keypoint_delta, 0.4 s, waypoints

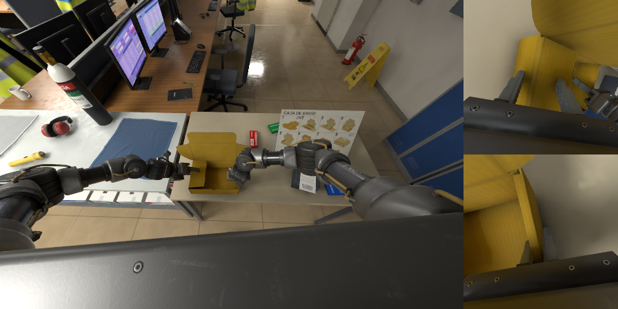R 32 791 360, 0 94 35, 100 0 -1, 9. L -199 723 361, 51 79 34, 84 -54 -1, 56. Base. Head -4 57. Camera 813, 0 84 54, 100 0 0

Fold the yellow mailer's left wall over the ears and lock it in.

R499507498510498507492498507 L539501497439551506429504505 B500500500
